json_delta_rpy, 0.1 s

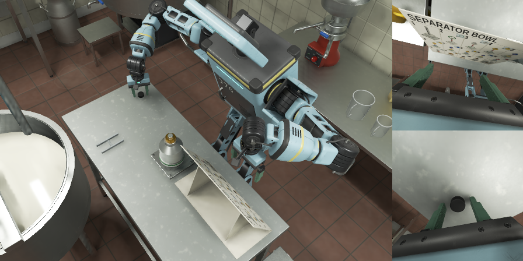R 350 -438 16, 0 1 -100, 91 -42 0, 57. L 380 360 333, 0 0 -100, 0 -100 0, 110. Base. Camera 933 771 1411, -38 -47 -79, -79 61 1

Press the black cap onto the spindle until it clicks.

{"right": {"position": {"x": 0.4, "y": 0.0, "z": 0.2}, "grip": 0.18}}
